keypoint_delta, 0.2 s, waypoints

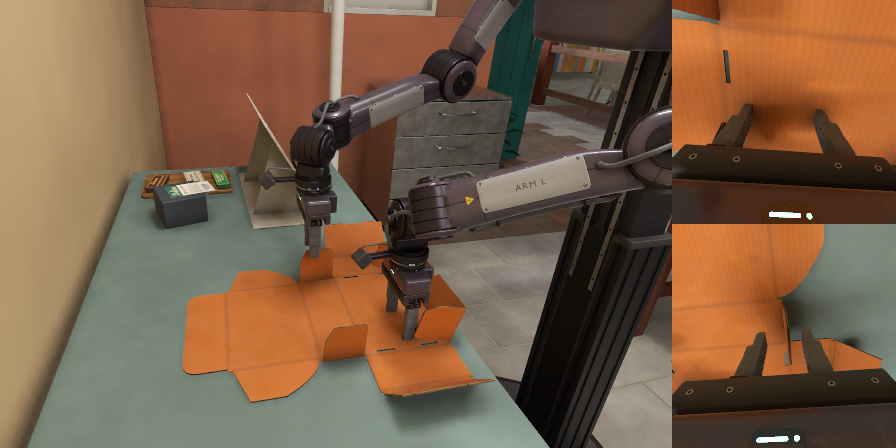R -32 447 789, 0 100 0, -24 0 97, 40. L 136 520 654, 0 100 0, -24 0 97, 70. Base. Camera 1314, 2 45 89, 100 -4 0

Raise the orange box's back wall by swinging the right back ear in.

R499521500500499499500500499 L502511499499499505501499496 B500500500
